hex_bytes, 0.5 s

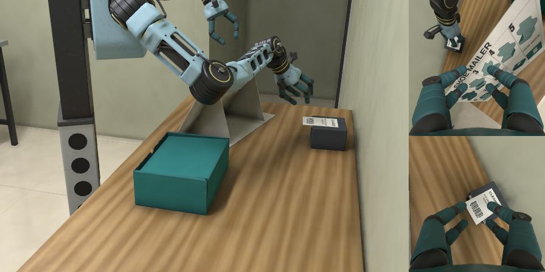R 325 475 1429, 58 78 24, 70 -32 -64, 34, tips 19 -25 131, 19 25 131, -19 25 131, -19 -24 131. L 86 308 1556, 44 85 -30, -90 42 -12, 33, tips 19 25 131, 19 -25 131, -19 -25 131, -19 25 131. Base. Camera 636, 0 40 92, 100 -1 0

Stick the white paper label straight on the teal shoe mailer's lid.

76E7088B279A57442AB15800800800800800800800800800800800800800800800800800800B45800800800800800800800800800800800800800800800
